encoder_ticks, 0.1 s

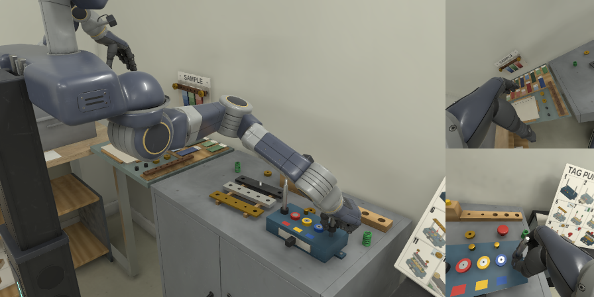R joints -5 80 106 94 -37 -79 -65, 486 -426 980, 16 34 -93, 88 -48 -3, 9, tips 15 29 124, 16 62 125, 7 45 63, -10 42 56, -22 42 51. L joints 88 98 -31 118 98 -112 48, 323 330 1303, 0 -1 -100, -97 -26 0, 96, tips 15 12 123, 21 -106 124, 4 -106 125, -13 -107 122, -28 -104 102. Torso joints 672. Base. Camera -254 -840 1555, 60 69 -40, 74 -67 -2
1988,2956,3256,3117,1632,1154,1305,9,15,29,124,16,62,125,7,45,63,-10,42,56,-22,42,51,3045,3164,1692,3393,3167,769,2597,96,15,12,123,21,-106,124,4,-106,125,-13,-107,122,-28,-104,102,672,0,0,2048

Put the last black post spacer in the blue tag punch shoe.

1989,2934,3270,3104,1656,1168,1297,0,16,43,120,17,50,121,7,44,64,-10,42,56,-21,41,52,3045,3164,1692,3394,3167,769,2597,96,15,12,123,21,-106,124,4,-106,125,-13,-107,122,-28,-104,102,672,0,0,2048
